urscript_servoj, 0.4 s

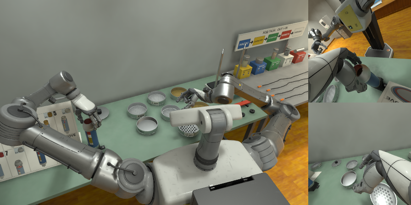R joints 47 66 -21 131 -111 64 -90, 503 -99 983, 5 74 -67, 100 -7 0, 36, tips 13 15 134, 16 87 135, 7 47 80, -11 43 71. L joints 110 83 -123 88 -31 88 61, 506 361 956, -1 2 -100, 60 80 1, 66, tips 12 -10 134, 25 -92 136, 7 -92 136, -11 -43 71. Torso joints 564. Base. Camera -304 260 1711, 75 -20 -63, -26 -97 1
servoj([0.8118, 1.1478, -0.3747, 2.2900, -1.9375, 1.1247, -1.5712]) # right
rq_move(167) # right
set_thumb([0.013, 0.015, 0.134]) # right
set_index([0.016, 0.087, 0.135]) # right
set_middle([0.007, 0.047, 0.080]) # right
set_ring([-0.011, 0.043, 0.071]) # right
servoj([1.9213, 1.4426, -2.1442, 1.5346, -0.5429, 1.5331, 1.0728]) # left
rq_move(94) # left
set_thumb([0.012, -0.010, 0.134]) # left
set_index([0.025, -0.092, 0.136]) # left
set_middle([0.007, -0.092, 0.136]) # left
set_ring([-0.011, -0.043, 0.071]) # left
set_torso([0.564])
set_base([0.000, 0.000, 0.0000])

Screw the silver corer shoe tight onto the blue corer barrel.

servoj([0.8134, 1.1465, -0.3762, 2.2890, -1.9387, 1.1262, -1.5709]) # right
servoj([1.9185, 1.5061, -2.1409, 1.5773, -0.5097, 1.4243, 1.2125]) # left
rq_move(93) # left
set_thumb([0.012, -0.009, 0.134]) # left
set_index([0.025, -0.092, 0.135]) # left
set_ring([-0.011, -0.043, 0.070]) # left
set_base([0.000, 0.000, -0.0001])
